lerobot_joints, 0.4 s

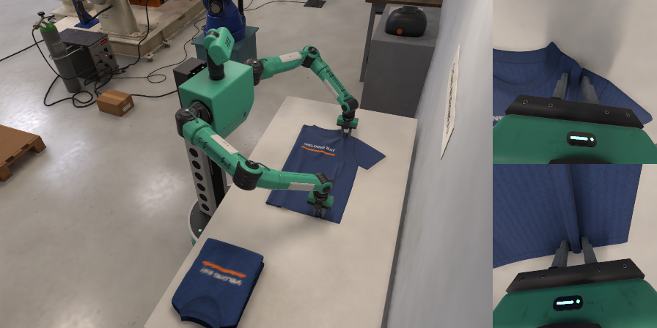R joints 85 16 -115 71 -87 63 -46, 666 -85 15, 1 0 -100, 98 20 1, 28. L joints 70 72 -97 91 82 -64 -57, 527 520 14, 1 0 -100, 98 19 1, 28. Torso joints 677. Base. Camera 1110 -1150 1429, -46 57 -69, 81 58 -7
{"right_j1.pos": 84.6, "right_j2.pos": 16.4, "right_j3.pos": -115.2, "right_j4.pos": 71.4, "right_j5.pos": -87.0, "right_j6.pos": 62.8, "right_j7.pos": -45.7, "right_grip.pos": 25, "left_j1.pos": 70.3, "left_j2.pos": 71.8, "left_j3.pos": -97.0, "left_j4.pos": 91.5, "left_j5.pos": 82.2, "left_j6.pos": -63.9, "left_j7.pos": -57.3, "left_grip.pos": 26, "t1.pos": 677.0, "forward.pos": 0.0, "left.pos": 0.0, "turn_left.pos": 0.0}

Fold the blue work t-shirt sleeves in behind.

{"right_j1.pos": 84.5, "right_j2.pos": 16.8, "right_j3.pos": -115.5, "right_j4.pos": 72.4, "right_j5.pos": -87.4, "right_j6.pos": 62.5, "right_j7.pos": -45.0, "right_grip.pos": 18, "left_j1.pos": 70.0, "left_j2.pos": 71.9, "left_j3.pos": -97.2, "left_j4.pos": 91.9, "left_j5.pos": 82.0, "left_j6.pos": -64.0, "left_j7.pos": -57.0, "left_grip.pos": 18, "t1.pos": 676.6, "forward.pos": -0.1, "left.pos": 0.0, "turn_left.pos": 0.0}
